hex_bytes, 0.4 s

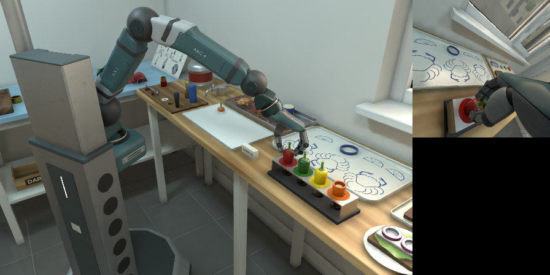R 233 506 867, 0 100 0, 95 0 -30, 28, tips 15 24 125, 24 67 125, 6 67 126. Base. Camera 605, -2 46 89, 100 4 0

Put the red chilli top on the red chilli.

8037F27AE8008008008257FE77E8008038838138008A2801800800800
